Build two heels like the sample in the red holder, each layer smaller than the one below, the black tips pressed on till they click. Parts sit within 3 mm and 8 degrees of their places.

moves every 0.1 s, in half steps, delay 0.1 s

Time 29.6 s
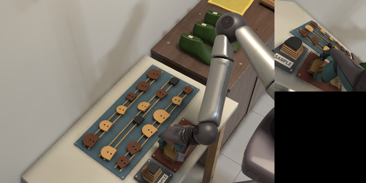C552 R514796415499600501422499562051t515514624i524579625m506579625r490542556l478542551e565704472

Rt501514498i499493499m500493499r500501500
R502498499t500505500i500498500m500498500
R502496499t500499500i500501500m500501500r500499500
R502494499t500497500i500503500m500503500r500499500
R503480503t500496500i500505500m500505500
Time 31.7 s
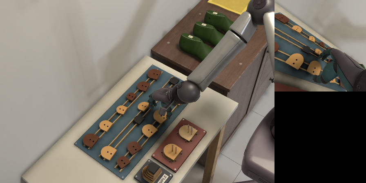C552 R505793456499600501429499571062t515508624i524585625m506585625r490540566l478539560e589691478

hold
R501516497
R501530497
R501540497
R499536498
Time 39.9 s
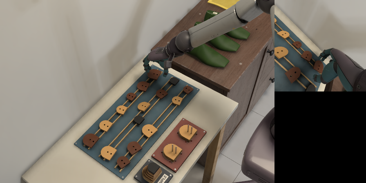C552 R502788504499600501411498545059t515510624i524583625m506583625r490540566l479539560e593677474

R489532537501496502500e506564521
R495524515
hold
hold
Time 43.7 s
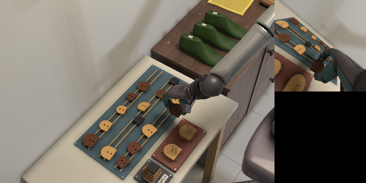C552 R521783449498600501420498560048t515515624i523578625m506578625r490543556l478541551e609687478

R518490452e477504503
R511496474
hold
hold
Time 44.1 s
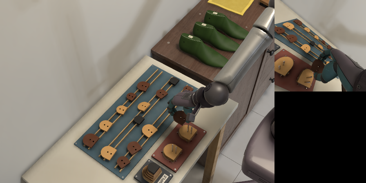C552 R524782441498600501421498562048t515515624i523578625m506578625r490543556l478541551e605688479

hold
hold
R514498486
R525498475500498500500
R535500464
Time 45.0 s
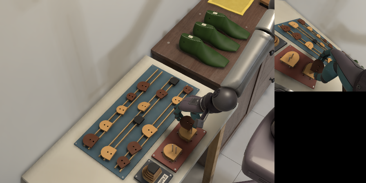C552 R530782435499600501421498561048t515515624i523578625m506578625r490543556l478541551e605689479

R503510497e497510503
R501510497e494510502
R501512497
R502516499
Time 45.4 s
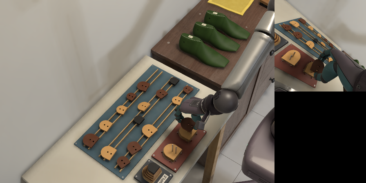C552 R530784435499600501420499561048t515515624i523578625m506578625r490543556l478541551e605691479

R502522499
R502532499
R501538497
R501540497
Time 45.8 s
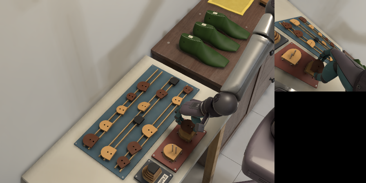C552 R530788435499600501420499561048t515515624i523578625m506578625r490543556l478541551e604694480

R503538497e492542507
R502530499
R502522499501500502500
hold
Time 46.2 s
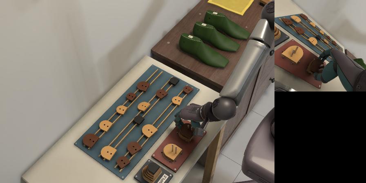C552 R530794435499600501420499561048t515515624i523578625m506578625r490543556l478541551e602700481

hold
hold
hold
R502498499t500513498i500493499m500494499
R502496499t500504500i500498500m500498500
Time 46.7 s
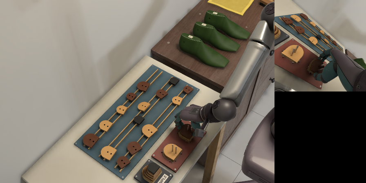C552 R530795435498600501420498561048t515515624i523578625m506578625r490543556l478541551e602702482

Rt500499500i500501500m500501500
R501492497t500497500i500503500m500503500
R497480497t500496500i500504500m500504500
R486466493
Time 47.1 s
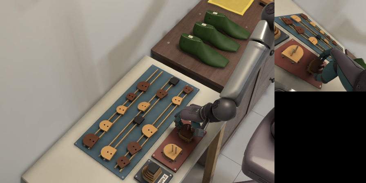C552 R530794435498600501420498561053t515513624i524580625m506580625r490543556l478541551e602702481

R456462481m500502500r500499502l500499501e453476495
R420466467500498500500i500501500r500498506l500498505e412494490
R385480455m500501500r500499504l500499504e376508487
R365490448500496500500r500497504l501499506e359522476
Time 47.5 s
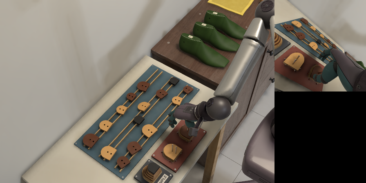C552 R524789433498600501420498560058t515510624i524583625m506583625r490542558l478540552e596698481

R357498443500496500500r500498504e352528464
R354500442500496500500l501499504e361526459
R354500442r500500502l500500502e369528451
R353498444500496500500r500500502e376524442
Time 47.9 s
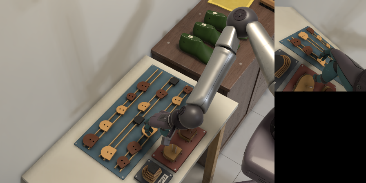C552 R499788423499600501419498559058t515510624i524583625m506583625r490539564l479539559e574702476

R350500454r500501501e388524439
R347500468501496502500r500501501e400522439
R346500492501496502500e421524447
R348500518r500500501e432520449
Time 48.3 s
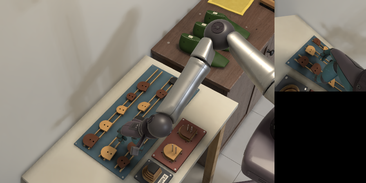C552 R474789416499600501418499557058t515510624i524583625m506583625r490540565l478539560e555705467

R354500543501496502500e446522457
R358500561e454522460
R370498567e459524462
R384502566499498503500e462528464
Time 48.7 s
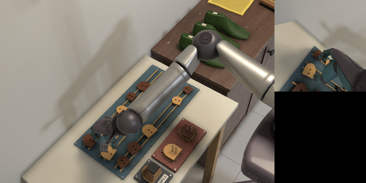C552 R450789422500600501417499556058t515510624i524583625m506583625r490540566l478539560e545709459

R416512553
R448522536
R476520520
R494512511
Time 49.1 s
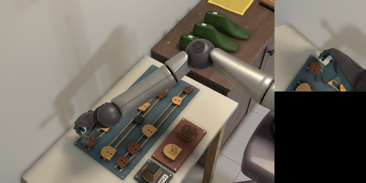C552 R437792430499600500416499555058t515510624i524583625m506583625r490540566l478539560e539713453

hold
hold
hold
hold
hold
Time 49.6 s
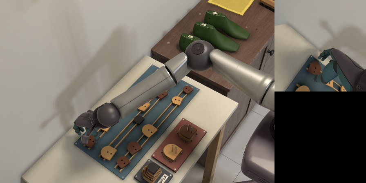C552 R436793431499600501416498555058t515510624i524583625m506583625r490540566l478539560e539714453

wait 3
R503514501
R503528501
R503538501
R503534501
R503524501
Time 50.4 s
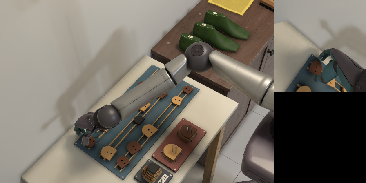C552 R436796431499600501416499555058t515510624i524583625m506583625r490540566l478539560e538716453

hold
hold
hold
hold
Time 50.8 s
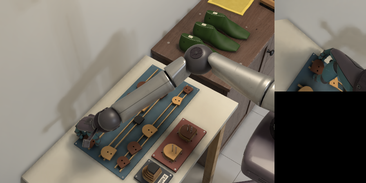C552 R436800431499600501416498555058t515510624i524583625m506583625r490540566l478539560e538718452

R504498500t500505500i500495500m500495500
hold
Rt500505500i500495500m500495500
R504496500t501500500i500499500m500499500
R504494499t501506500i499497500m500498500r500500499
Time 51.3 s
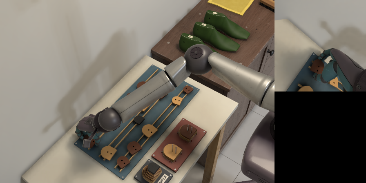C552 R436800431499600501416498555051t515513624i524579625m506579625r490540566l478539560e538718452

R504488499t501514499i499495500m500495499r500500497l501500497
R504476500t501518497i499492499m500493498
R513464499r500500497
R541454494500502500500t500517497i499489498m500490498r500500497l501500497e524474527
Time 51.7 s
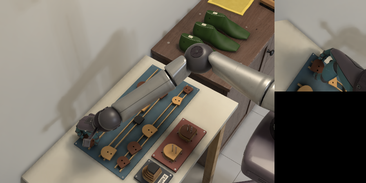C552 R437798431498600501417498555048t516516624i524579625m506579625r490540563l479539557e538717452

R575450489r500500497
R611456486500504500500r500500497
R635464483500504500500t501518497m500491498r500500497l500500498e569458561
R649472479500506500500e572462557
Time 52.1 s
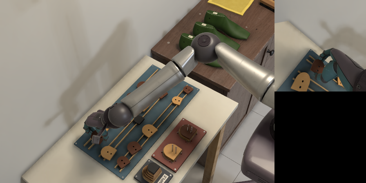C552 R448790429498600501417498556048t515515624i524578625m506578625r490540560l479539554e544711458

R653476480e578464555
R655478479499504498500i500491499r500501498l500501499e578468551
R655478479499504498500e575470543
R655478479499506498500e573472538
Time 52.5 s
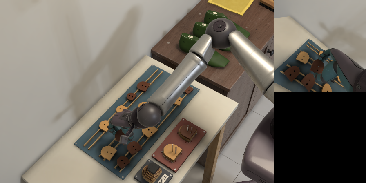C552 R472787426498600501419498558048t515515624i524578625m506578625r491540557l479540552e556705468

R653478478r499502499l500501499e571472532
R645480481501506497500e565476528
R631482482e559480524
R604484486
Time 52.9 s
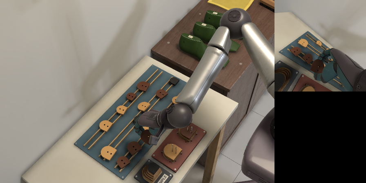C552 R496783423498600501421498561048t515515624i524578625m506578625r490542556l478541551e568701474

R577490489499502498500
R546494492
hold
R510498498
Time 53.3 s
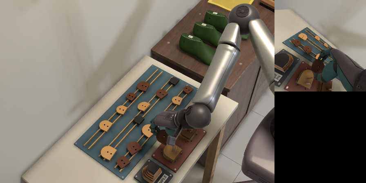C552 R507782421498600501421498561048t515515624i524578625m506578625r490542556l478541551e574698476

hold
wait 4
R499500498
hold
hold
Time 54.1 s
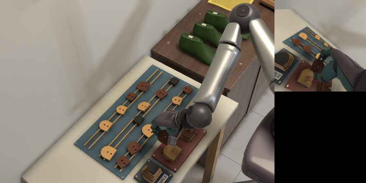C552 R508782421499600501421499562048t515515624i524578625m506578625r490542556l478541551e575698476

hold
hold
R515498488
R527498476501502502500
R538500466e483512496
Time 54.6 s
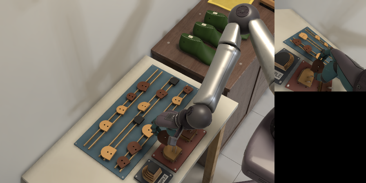C552 R508782420499600501421499562048t515515624i524578625m506578625r490542556l478541551e574698476

R537502464e478516494
R529504471
R517506483
R508508493
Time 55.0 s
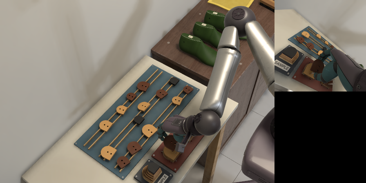C552 R514782415498600501422498562048t515515624i525578625m506578625r490542556l478541551e571700475

R506510498
R504512499
R502512499
R502516499
